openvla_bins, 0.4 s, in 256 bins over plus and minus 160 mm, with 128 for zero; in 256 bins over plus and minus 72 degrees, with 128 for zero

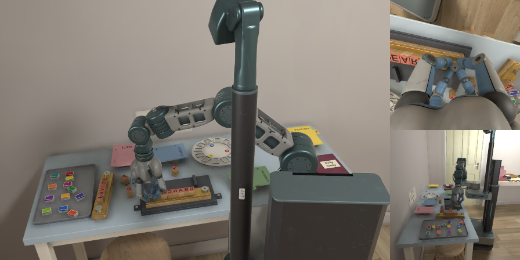R -157 223 1318, 4 85 52, -92 -17 36, 18, tips 0 -19 156, 18 0 157, 0 18 157, -18 0 157. Base. Camera 920, -4 -86 -52

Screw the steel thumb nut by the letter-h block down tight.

128 128 128 131 202 173 5 128 128 128 128 128 128 128 128 128 128 128 128 128 128 128
